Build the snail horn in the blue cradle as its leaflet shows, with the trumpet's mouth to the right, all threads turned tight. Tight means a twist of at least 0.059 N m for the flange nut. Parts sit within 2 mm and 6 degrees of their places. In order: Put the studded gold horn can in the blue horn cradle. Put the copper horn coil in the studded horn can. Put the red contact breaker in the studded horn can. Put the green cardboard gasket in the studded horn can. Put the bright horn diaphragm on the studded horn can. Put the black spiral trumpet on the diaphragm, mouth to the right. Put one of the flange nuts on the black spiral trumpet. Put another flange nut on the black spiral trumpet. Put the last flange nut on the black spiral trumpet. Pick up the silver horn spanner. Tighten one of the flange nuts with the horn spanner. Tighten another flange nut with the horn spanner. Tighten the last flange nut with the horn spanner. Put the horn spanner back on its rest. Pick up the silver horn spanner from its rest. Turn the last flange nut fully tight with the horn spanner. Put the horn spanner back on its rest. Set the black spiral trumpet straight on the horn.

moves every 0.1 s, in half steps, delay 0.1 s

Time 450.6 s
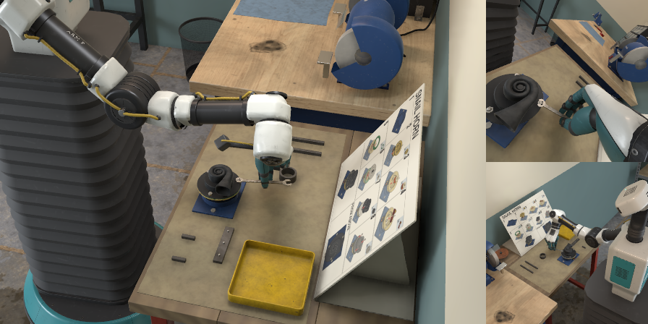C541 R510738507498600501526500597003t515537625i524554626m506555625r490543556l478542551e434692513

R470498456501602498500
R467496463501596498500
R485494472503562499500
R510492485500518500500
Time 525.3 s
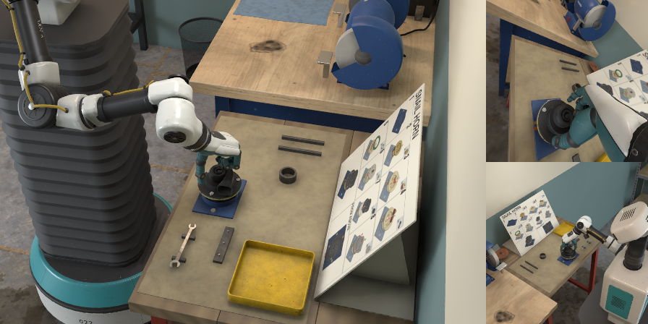C541 R485731510501600499581500559053t515500624i515593625m506543574r490540565l479539559e393695523

R499450502
R499452502
R497452501
R499460502
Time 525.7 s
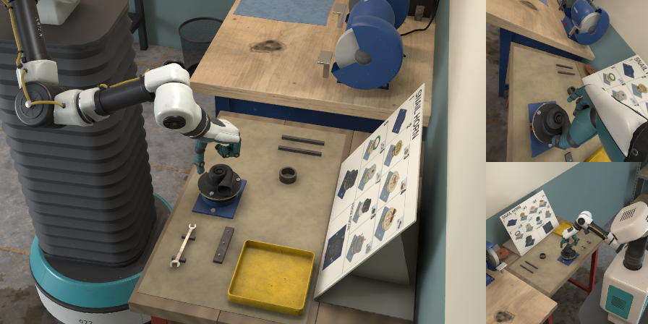C541 R485722510501600499581500559053t515501624i515593625m506543574r490540566l479539559e393692519

hold
R499490502
hold
hold
R501516503
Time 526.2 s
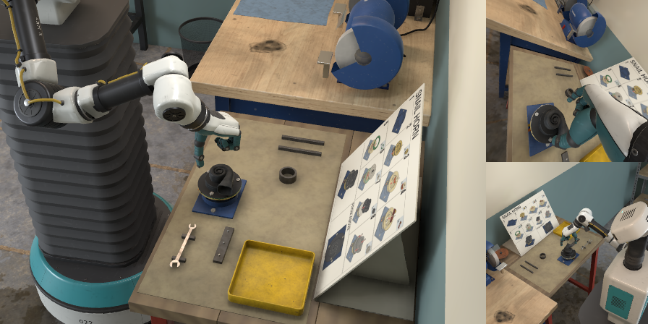C541 R485719509501600499581500559053t515501624i515593625m506543574r490540566l479539559e394691518

R500536504
R500552504
R499550502500500500500
R499546502
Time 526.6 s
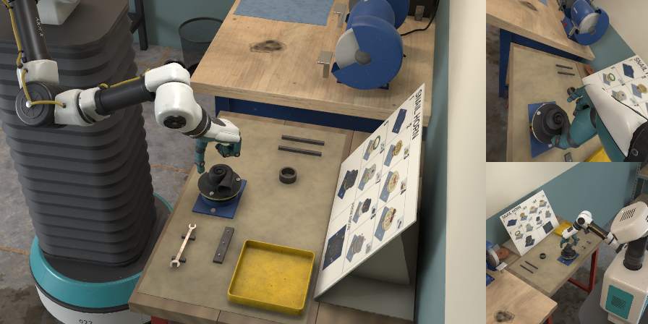C541 R485725510500600500581500559053t515501624i515593625m506543574r490540566l479539559e394693520

R497544501
R499538504
R499530504
R499516502
